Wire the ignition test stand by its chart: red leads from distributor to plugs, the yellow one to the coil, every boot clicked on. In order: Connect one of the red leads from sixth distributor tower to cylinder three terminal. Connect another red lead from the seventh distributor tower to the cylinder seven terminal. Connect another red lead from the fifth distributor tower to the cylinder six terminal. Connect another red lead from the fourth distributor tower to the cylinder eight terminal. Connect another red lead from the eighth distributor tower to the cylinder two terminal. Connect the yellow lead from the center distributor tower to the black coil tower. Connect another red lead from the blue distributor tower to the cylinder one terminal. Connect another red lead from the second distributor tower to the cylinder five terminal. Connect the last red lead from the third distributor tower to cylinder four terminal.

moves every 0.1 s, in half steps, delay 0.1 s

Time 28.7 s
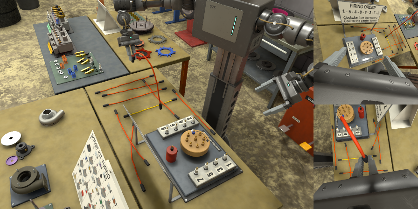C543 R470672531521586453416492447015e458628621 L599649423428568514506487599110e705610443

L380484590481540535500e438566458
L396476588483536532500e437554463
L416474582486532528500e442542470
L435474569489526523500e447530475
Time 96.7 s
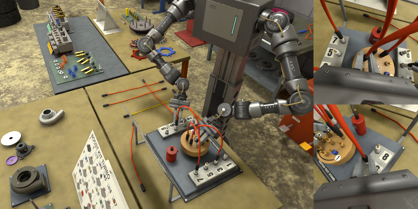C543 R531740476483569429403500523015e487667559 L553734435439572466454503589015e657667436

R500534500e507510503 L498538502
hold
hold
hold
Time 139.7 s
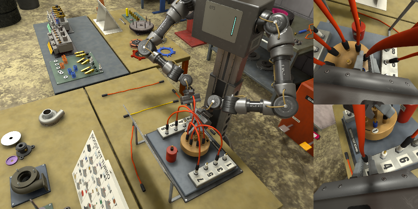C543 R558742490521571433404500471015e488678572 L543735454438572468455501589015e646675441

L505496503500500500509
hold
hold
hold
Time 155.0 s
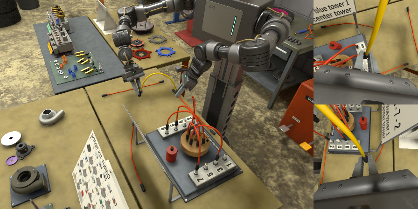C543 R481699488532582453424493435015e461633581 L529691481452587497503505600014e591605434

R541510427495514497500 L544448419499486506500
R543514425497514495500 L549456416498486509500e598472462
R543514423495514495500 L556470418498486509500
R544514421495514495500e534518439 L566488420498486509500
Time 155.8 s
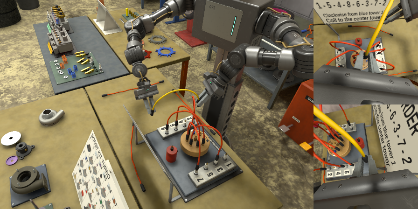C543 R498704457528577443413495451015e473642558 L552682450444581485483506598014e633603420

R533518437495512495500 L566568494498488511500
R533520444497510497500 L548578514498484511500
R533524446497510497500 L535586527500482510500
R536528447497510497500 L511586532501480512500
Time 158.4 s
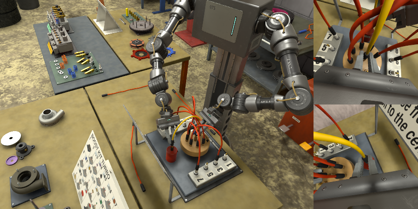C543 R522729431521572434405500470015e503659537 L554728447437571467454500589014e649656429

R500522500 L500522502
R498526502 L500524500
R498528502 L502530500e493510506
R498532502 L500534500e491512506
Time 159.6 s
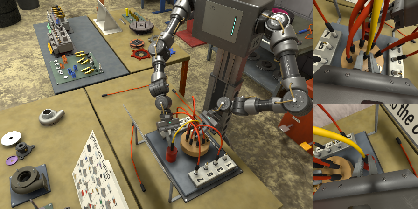C543 R522733430521571433405500470015e506661536 L554732447437570468454500589014e648659430

hold
hold
hold
R499496504502500500513 L500496500498500500510
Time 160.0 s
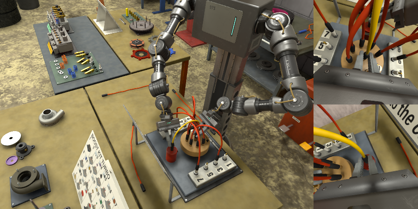C543 R523733430521572433405500470015e506661536 L554732447437571468455500589014e648658430

hold
hold
hold
hold
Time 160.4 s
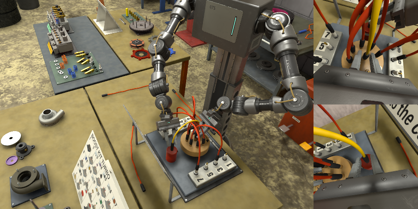C543 R522732431521572434404500470028e506661536 L554732447437570467455501589024e648658430

R500500498
hold
R500500500
hold
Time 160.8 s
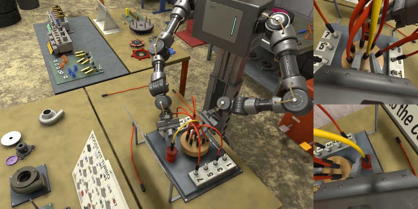C543 R522732431521572434405500470028e506660536 L554732447437570467455501589024e648658430

hold
hold
R499494504 L507494503
R496486509 L516488509
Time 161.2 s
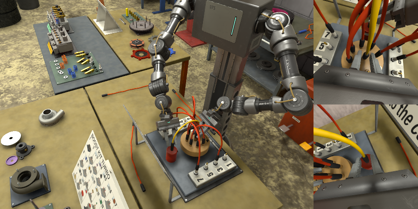C543 R522732431521572434405500470028e506660536 L554732447437570467455501589024e648658430

R493474516e465490518 L530480516
R488466521 L542478522
R478460523 L546482525
R466458522 L544490523
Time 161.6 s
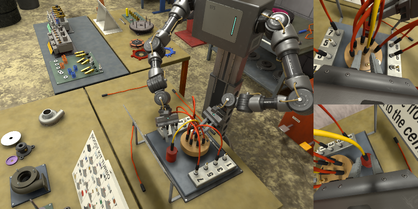C543 R520727434520572434404500470028e500659539 L560728450437570467455501589024e653657430

R451458519 L534496517e526504507
R439460520500498502500 L523500511
R434468533500496508500 L512502508
R435474549501492516500
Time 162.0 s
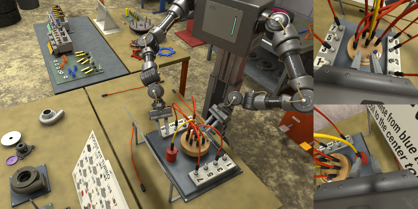C543 R510720438519572433404498470028e491656544 L567727453437571468455500589024e659658431

R438492573504486526500
R435502586503484534500e436476565
R433510595505482540500
R433512595505482540500
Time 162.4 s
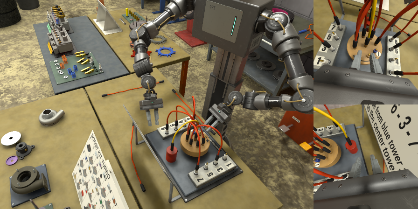C543 R497718453510576435410480462028e479652556 L567727454437570467455501589024e659659432

R431514595507482540500
R430516593509482539500
R429516589511480539500e464474561
R431518585510482537500e469474556
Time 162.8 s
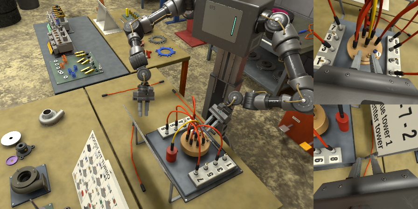C543 R483721472497580440424458450028e469648570 L567727454437570467455501589024e659659432

R428520581510482535500
R424526584512482534528
R422526583514482536500
R422528583514482536500
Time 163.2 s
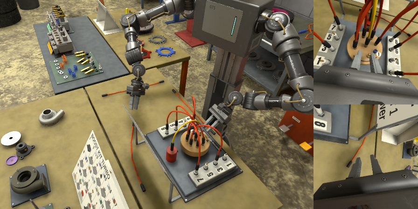C543 R468725489484582444444446437028e463644582 L567727453437570467455501589024e659659432

R425528580516482533500e486486548
R425528580517482531500e487484544
R427526577517482531500e490486539
R424528582517482533500
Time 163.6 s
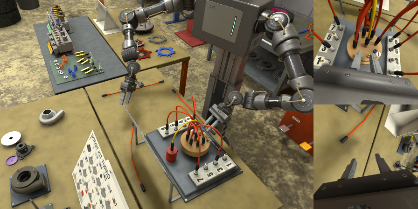C543 R453731505472582451466443425056e460641592 L567727454437570467455501589024e659659432

R420528583519482533500
R420530585521482530500
R422528585523482530500
R424528584523482530500e498496527
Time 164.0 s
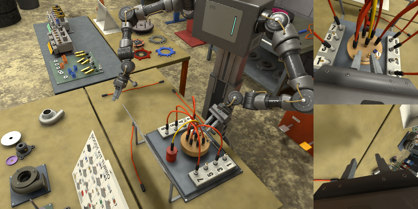C543 R437736522459581458489449414056e459640601 L567727454437570467455501589024e659659432

R425526580522482528500e499496523
R427526577522484526500e500500518
R425526580524484525500e501504516
R422528583526484527500e505514521
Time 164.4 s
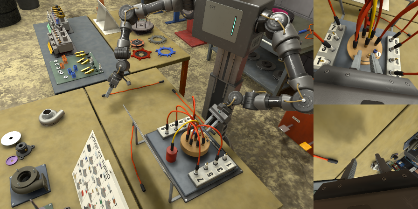C543 R422742538449578465508464407056e459639606 L567727454437570467455501589024e659659432

R422526583526484527500e507522523
R424528584528484525500e509528523
R427524579527486523500e510528516
R434522572525488521500
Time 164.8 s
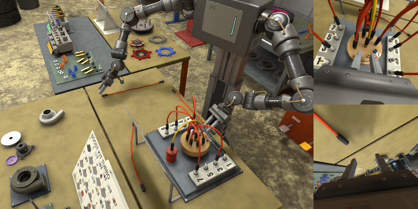C543 R404748557438574474525488404056e461645611 L567727454437570467455501589024e659659432

R449516556520490516500
R465510538513494512500
R482504518508498507500
R495502507
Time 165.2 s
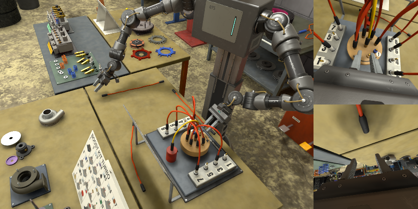C543 R396751566433571478530499405056e462647611 L567727454437570467454501589024e659659432

R502500500500500500500
hold
hold
B496500502
B483500509
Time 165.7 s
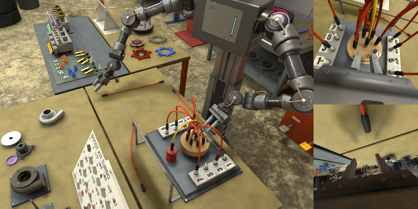C543 R396751566433571478531500405056e462648612 L567727454437570467455501589024e660659432

B468499518
B458499526
R510488506 L514492507 B459499526
B470499518
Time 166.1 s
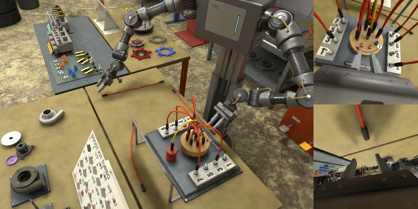C543 R404752566434571476534500406056e468648614 L578728460439571465451501587024e672659442

R495504497 B486499510
L486508491
hold
hold
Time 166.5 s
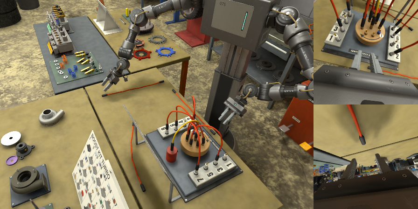C543 R411750565434570473537500407056e473648615 L590727465439570463448501585024e683659450

hold
hold
hold
hold
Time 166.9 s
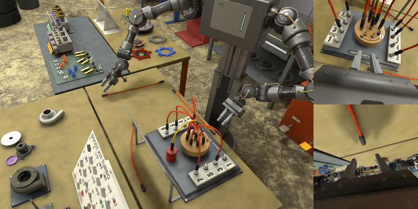C543 R410750565434571474537500407056e472648615 L589727465439570463448501586024e682659450

hold
hold
R502500502500500500476 B500500500
R502510502
